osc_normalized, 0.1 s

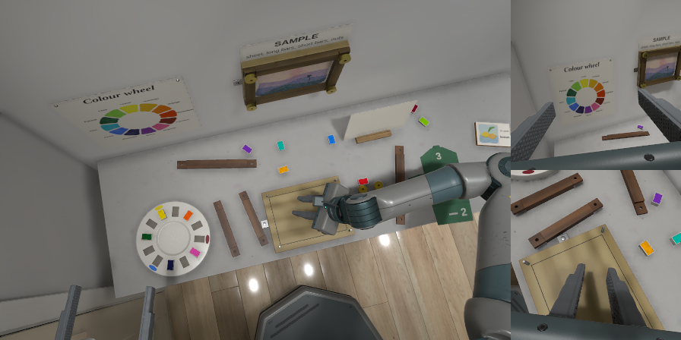R 538 -182 883, 40 30 -87, 60 -80 0, 34. L 565 264 1270, 81 -55 -21, -55 -83 6, 128. Base. Camera 465 19 2000, 20 -13 -97, -54 -84 0

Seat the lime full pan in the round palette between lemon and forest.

[-0.010, -0.151, 0.006, 0.002, 0.002, -0.031, 0.48, 0.000, -0.002, 0.001, 0.000, 0.000, 0.000, -1.00, 0.000, 0.000, 0.000]
